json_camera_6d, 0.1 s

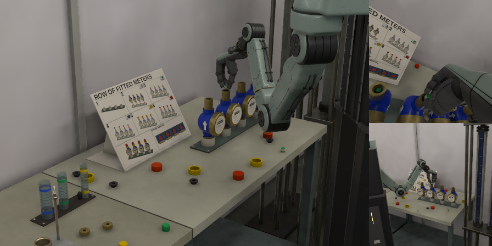R 167 -157 2355, -2 93 37, -57 -32 76, 10, tips 20 40 148, 31 68 150, 8 70 150, -14 52 67. Base. Camera 941, 0 -93 -37
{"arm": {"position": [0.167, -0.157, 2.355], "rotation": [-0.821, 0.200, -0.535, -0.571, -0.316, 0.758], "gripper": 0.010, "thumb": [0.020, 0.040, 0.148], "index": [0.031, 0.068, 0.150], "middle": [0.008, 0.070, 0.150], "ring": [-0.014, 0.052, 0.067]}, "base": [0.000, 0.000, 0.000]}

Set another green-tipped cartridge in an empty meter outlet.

{"arm": {"position": [0.167, -0.156, 2.355], "rotation": [-0.821, 0.213, -0.530, -0.571, -0.327, 0.753], "gripper": 0.000, "thumb": [0.021, 0.049, 0.146], "index": [0.030, 0.064, 0.149], "middle": [0.008, 0.066, 0.148], "ring": [-0.014, 0.051, 0.067]}, "base": [0.000, 0.000, 0.000]}
